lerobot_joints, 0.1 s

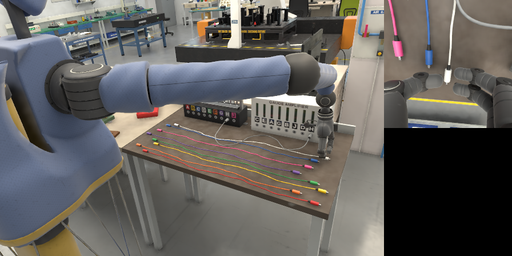R joints 90 55 -111 63 -73 4 97, 820 -716 27, -3 -10 -99, 100 3 -4, 17, tips 0 -20 158, 15 19 160, -15 20 160. Torso joints 784. Base. Camera -346 -898 779, 70 55 -47, 57 -81 -10
{"j1.pos": 89.5, "j2.pos": 55.0, "j3.pos": -111.1, "j4.pos": 62.6, "j5.pos": -73.2, "j6.pos": 3.9, "j7.pos": 97.0, "grip.pos": 11, "thumb_x.pos": 0.0, "thumb_y.pos": -19.9, "thumb_z.pos": 157.9, "index_x.pos": 15.2, "index_y.pos": 19.4, "index_z.pos": 159.5, "middle_x.pos": -15.2, "middle_y.pos": 19.7, "middle_z.pos": 159.6, "t1.pos": 783.9, "forward.pos": 0.0, "left.pos": 0.0, "turn_left.pos": 0.0}

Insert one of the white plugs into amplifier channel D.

{"j1.pos": 88.0, "j2.pos": 54.2, "j3.pos": -110.9, "j4.pos": 61.6, "j5.pos": -72.5, "j6.pos": 4.3, "j7.pos": 97.4, "grip.pos": 5, "thumb_x.pos": 0.0, "thumb_y.pos": -13.3, "thumb_z.pos": 154.3, "index_x.pos": 15.2, "index_y.pos": 14.4, "index_z.pos": 157.0, "middle_x.pos": -15.2, "middle_y.pos": 14.8, "middle_z.pos": 157.1, "t1.pos": 783.8, "forward.pos": 0.0, "left.pos": 0.0, "turn_left.pos": 0.0}
